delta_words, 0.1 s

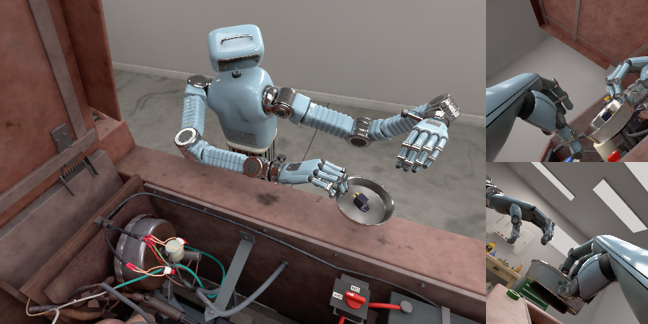R 216 599 518, 66 65 -37, 57 -76 -32, 0, tips 17 78 124, 25 93 128, 6 92 127, -12 99 122, -27 93 106. L 390 547 547, -39 80 -46, 51 60 61, 66, tips 16 -47 128, 25 -130 127, 7 -130 127, -11 -131 123, -28 -134 106. Camera 1633, -5 68 73, 100 8 0

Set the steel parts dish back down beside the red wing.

R left 1 up 2 away 1 tipaway 0t501509496i498490495m500493496r500498499l500500500 L right 0 tipaway 0t500500500i500500500m500500500r500500500l500501500
